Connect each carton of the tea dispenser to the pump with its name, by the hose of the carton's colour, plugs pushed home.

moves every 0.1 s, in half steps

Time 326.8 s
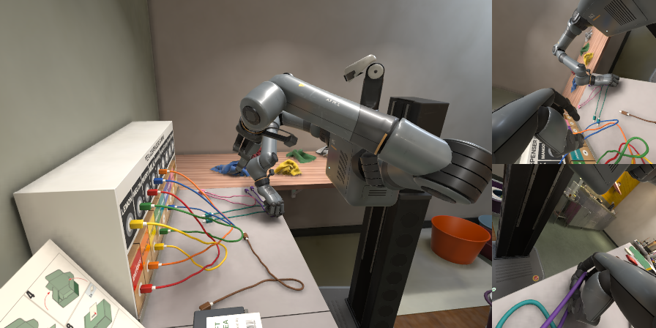C520 R532640487498600498560499420000t516539607i524548608m506545565r487542558e543552584 L499558417461591517484511402011t516473623i525434625m506457575r487460567e589537359

R500500506 L497500506
hold
hold
hold
hold
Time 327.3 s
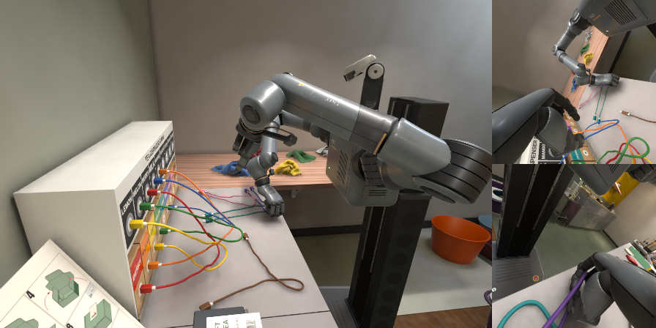C520 R532640488498600498560499420000t516539607i524548608m506545565r487542558e543552584 L499558418461591517484511402011t516473623i525434625m506457575r487460567e588537359

Rt501501499i500499499m500500501r500500501
Rt501494501i501508501m500499504r500499504
Rt501487502i502516501m500500506r500499505
Rt501485501i502519501m500500506r500499506
Rt500489501i501514501m500500506r500499505
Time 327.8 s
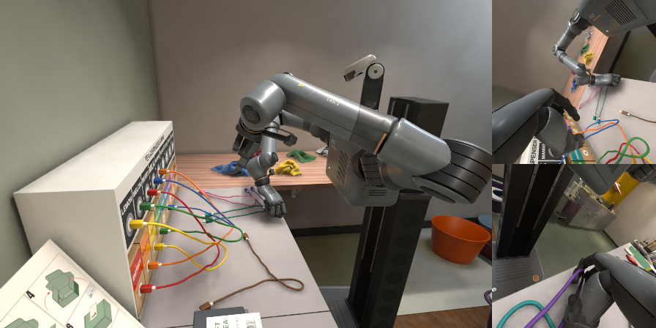C520 R532640488498600498560499420009t517528608i525563609m506544571r487541563e543552584 L499558418461591517484511402011t516473623i525434625m506457575r487460567e588537359

Rt500495500
hold
Ri500501500
Rt500499500
hold
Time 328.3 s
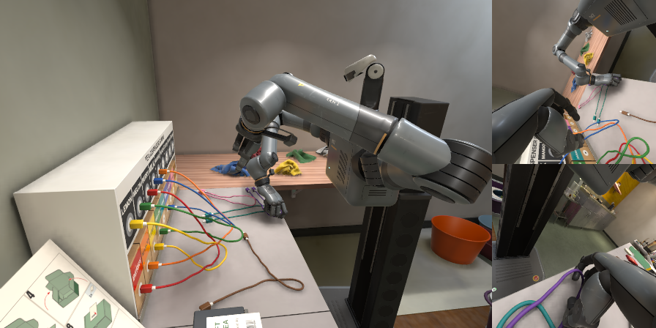C520 R532640488498600498560499420018t517523608i526570609m506544574r487540566e543552584 L499558418461591517484511402011t516473623i525434625m506457575r487460567e588537359

hold
hold
hold
Rt500499500
R500490503
R500468503
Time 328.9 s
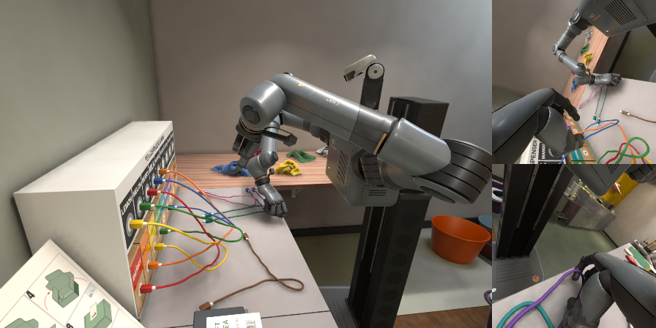C520 R532639488498600498560499420018t517522608i526570609m506544574r487540566e543552584 L499558418461591517484511402011t516473623i525434625m506457575r487460567e588537359

R499448501
R499438501
R499442504
R499452504e488472481
R500468503
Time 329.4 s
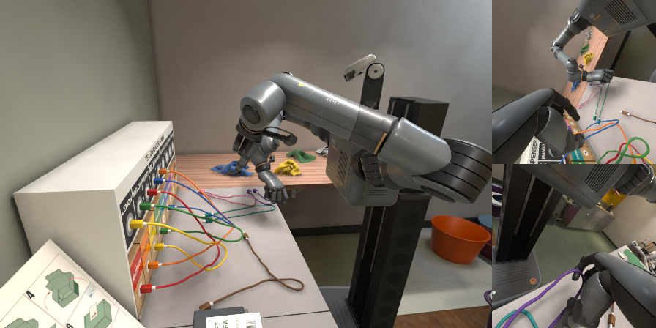C520 R532624488498600498560499420019t517522608i526570609m506544574r487540566e547545587 L499558418461591517484511402011t516473623i525434625m506457575r487460567e588537359

hold
hold
hold
R499502504 L499502504
R497504503t500498500i500503499
R493514502t500492501i501510500
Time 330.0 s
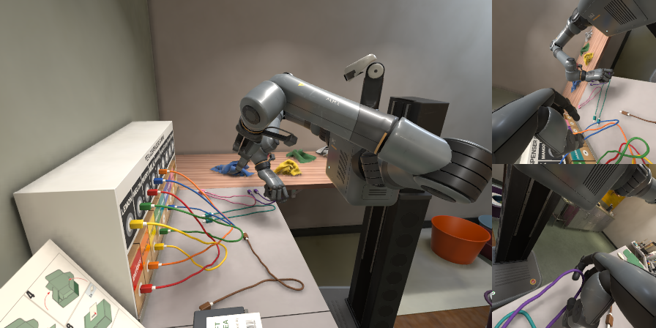C520 R532623488498600498560499420020t517521608i526572609m506544575r487540566e548544587 L499558418461591517484511402011t516473623i525434625m506457575r487460567e588536358

R490528499i501512501
R487538499t500494501i501510501
R486542498i500502501
R483544498i500498500
R486540498e463514460
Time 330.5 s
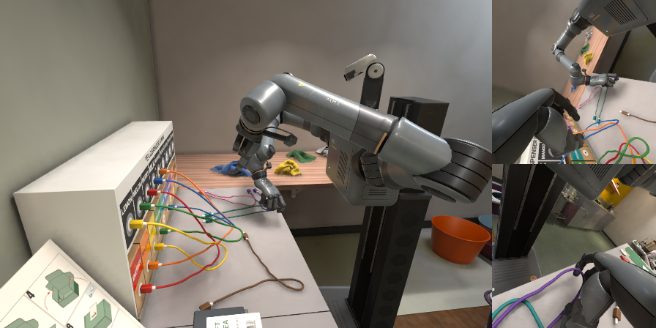C520 R529632486498600498560499420032t517514609i527581610m506544575r487540566e544550584 L499558418461591517484511402011t516473623i525434625m506457575r487460567e588536358

R492526500i500498500e469502463
Re476496470
hold
hold
hold
hold
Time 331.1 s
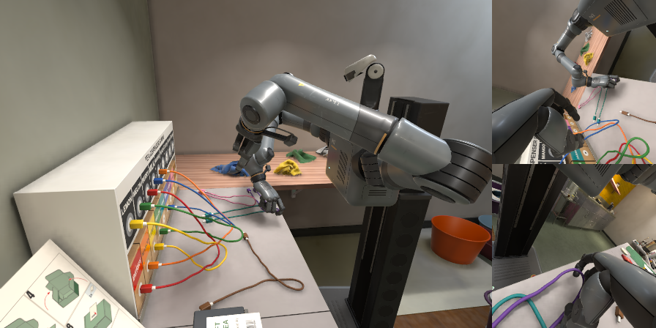C520 R528635486498600498560499420032t517514609i527579610m506544575r487540566e542550583 L499558418461591517484511402011t516473623i525434625m506457575r487460567e588537359

Rt500500501i500501502
Rt500496507i500506509
Rt500487513i501516514
Rt500478512i502521511
Rt500480506i501516504
hold
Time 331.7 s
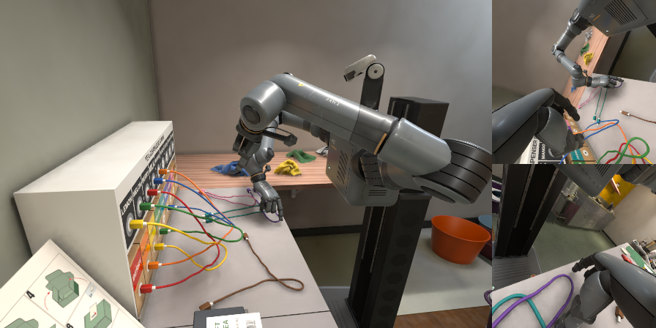C520 R528635486498600498560499420064t517493623i529603625m506544575r487540566e542550583 L499558418461591517484511402011t516473623i525434625m506457575r487460567e588537359

Rt500494498i500503499
Rt500497499
hold
hold
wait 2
R497482503t500505502i499495501 L488518527489484500500
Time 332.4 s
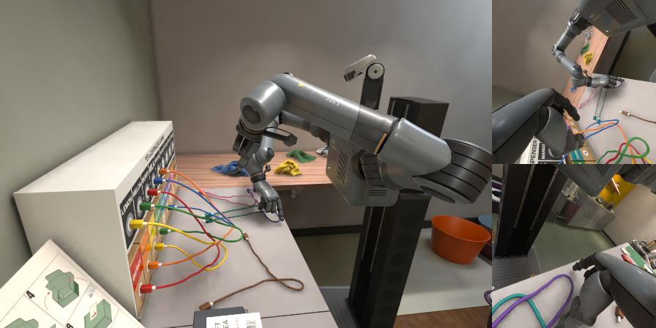C520 R528635486498600498560499420071t517487622i529605624m506544575r487540566e542550583 L499558418461591517484511402011t516473623i525434625m506457575r487460567e588537359

R493460504t500511502i499489501 L478534550477470501500
R479444511499502504500t500511502i499488501 L470550570475466501500
R462438520499506507500t500512500i499491499 L463560581480468504500e466508504
R436446528498508511500t500508500i499491499 L462566585485472505500e461508507
R415458536498508514500i499489500 L466570586489474506500e456518509
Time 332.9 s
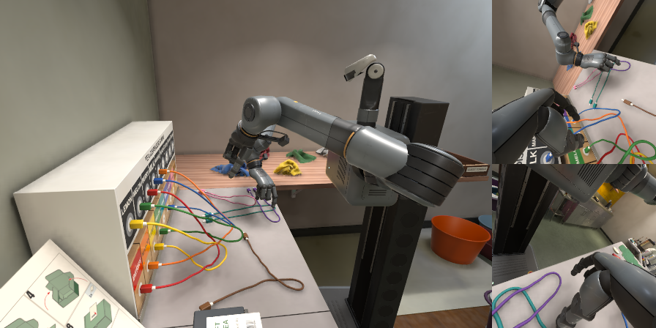C520 R520621489493600497557502418047t517503625i527589625m506544575r487540566e547545587 L491570433459590489512493401011t516473623i525434625m506457575r487460567e575539361

R407464539498506514500t500505499i499488500 L470574585492474509500
R407464542496506513500t500510500i499488500e485486481 L475576583493476510500
R409462541496506513500t500511500i499488500 L480576583495480512500
R411462543496506516500t500509500i499489500 L485580581498480511500
R414464546495506514500t500508500i499495500 L489582580501480514500
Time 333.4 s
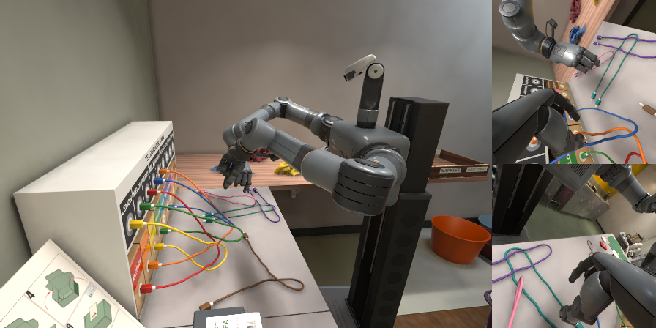C520 R495610499479598495552506415027t517514624i526570625m506544575r487540566e549543588 L485589453455586474534490407011t516473623i525434625m506457575r487460567e554550369

R418468550495506512500t500508500i500497500 L490582581502482515500
R434476548496504510500t500510500 L492582580503482517500
R451484541497502509500t500501499i499495499e485490484 L492582580508482518500
R473494526499502504500t500504499i499493498m500500497r500500498 L494582579509484522500
Rt500501500i500499500m500500501r500500501 L493582575512484525500
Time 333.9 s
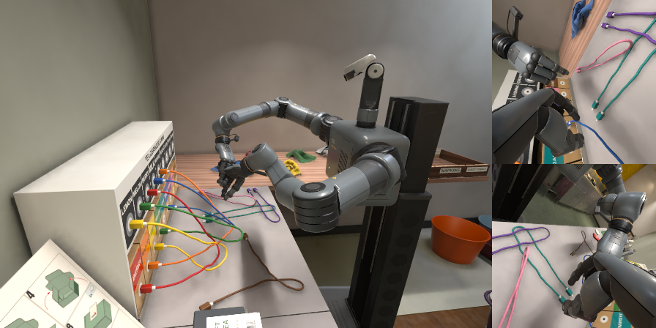C520 R479604510472596492548507413015t517522623i525564624m506544574r487540566e549543588 L482610473447579469550500413011t516473623i525434625m506457575r487460567e539570384

R500502503t500505500i500499500m500499500r500501500 L487584564515484528500
Rt501506499i500497499m500500498r500500498 L481584550515486528500e516580515
Rt500501500i500502500m500500501r500500501 L476572529511492521500e521554498
Ri501504501r500500501 L474556511e522528482
Rm500500502 L480534501
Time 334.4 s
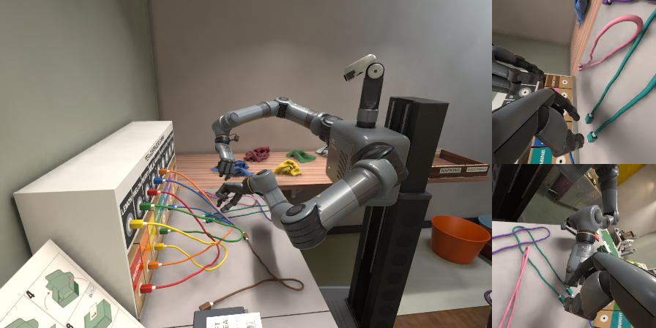C520 R479604510472596492548507413011t517527623i525564624m506544574r487540566e549543588 L476628483436571471556518419011t516473623i525434625m506457575r487460567e538588395

L490516499
hold
hold
hold
L483516495
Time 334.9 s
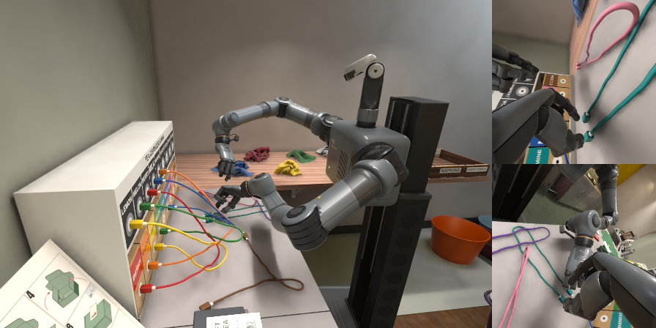C520 R479604510471596492548507413013t517526623i525566625m506544575r487541567e549543588 L475630483435571471556519419011t516473623i525434625m506457575r487460567e539589395

L467528488
L461532486500498500500
L467528488
L479526494
L489524498
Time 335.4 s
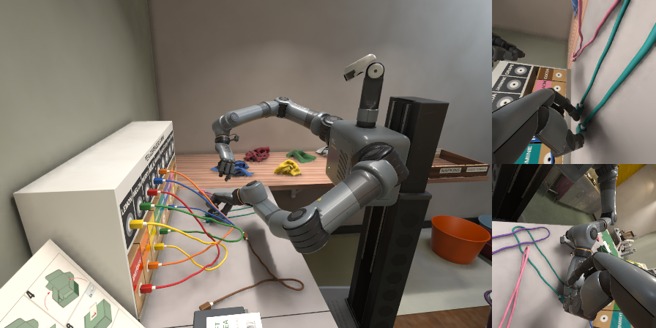C520 R479604510471596492548507413013t517526623i525566625m506544575r487541567e549543588 L467637479436571471557518420011t516473623i525434625m506457575r487460567e540591395

L496516502
L499510501t500501501
Lt501501501
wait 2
Lt502498500i500501500
L499504501t501495500i500503500
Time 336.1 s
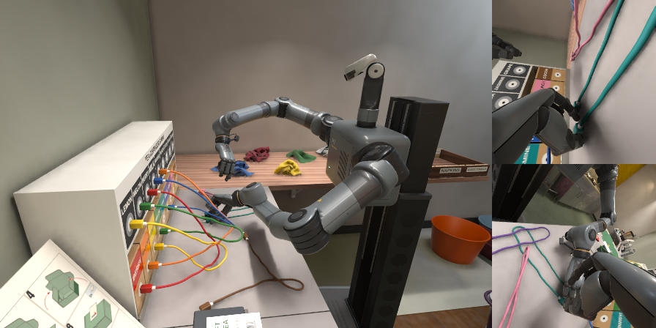C520 R479604510471596492548507413013t517526623i525566625m506544575r487541567e549543588 L467638479435571471557519420011t516473624i525434625m506457575r487460567e540591395

Li500504500
L497502503t501495500i500504500
Lt501496500i500504500
Lt501496500i500504500
Lt501498499i500502499
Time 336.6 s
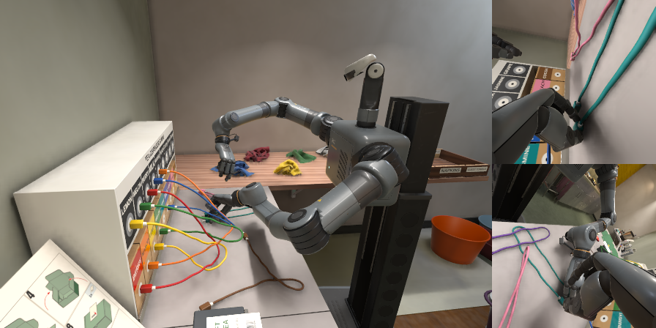C520 R479604510471596492548507413013t517526623i525566625m506544575r487541567e549543588 L467638479436571471557518420003t516467624i525439625m506457575r487460567e540591395

Lt501491497i499508497m500500498r500500498
Lt502485495i499514495m500500497r500500497
Lt502483494i499516494m500500497
L500500503i499516494m500500497r500500497
L500486503m500500497r500500497e507480469
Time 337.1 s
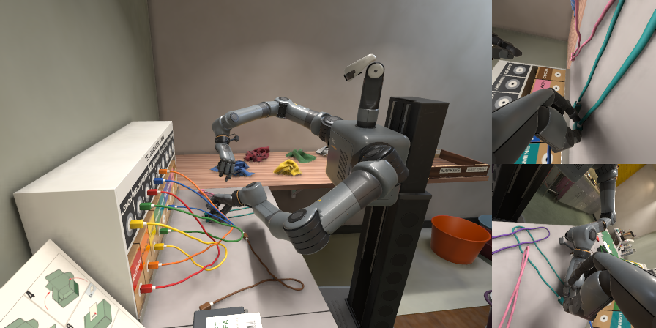C520 R479604510471596492548507413013t517526623i525566625m506544575r487541567e549543588 L467638479436571471557519420000t515465623i525440624m506456571r487459563e540591395

R499506501501502501500 L504470504500500503500m500500497
R494524492511516502500 L517464508502502504500m500500497r500500497
R489542479521532506500 L534472510502504504500
R487554464517542514500 L555490497500508506500t505485495i499516493m500500497r500499497
R486556457506542522500 L573506478499510507500
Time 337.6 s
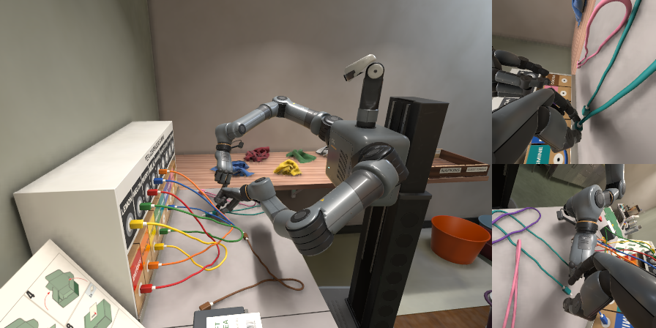C520 R477611506467594509529519406013t517526623i525566625m506544575r487541567e547542586 L474631480432568474553521418000t515465622i525440624m506456567r487459559e541589391

R493552461488530527500 L575510461497510509500m500500497r500499498e561490414
R502546469470514532500 L569506452496508507500
R505540483459500533500 L555506456493508507500
R503532497456492530500 L543506469492508506500t505484495m500499499r500499499
R497526503464490524500 L522504485494506503500
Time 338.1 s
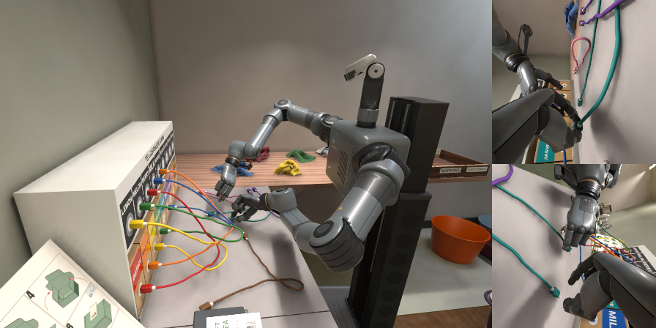C520 R476622497443581489515497401013t517526623i525566625m506544575r487541567e551547591 L491632468425562477544521412001t515465623i525440624m506456564r486458557e552588377

R492522506471492519500 L507504496
R485522508475492515500e499554504
R482528505481490512500
R479536499487492505500 L497500503
R475534501493498502500 L497500503
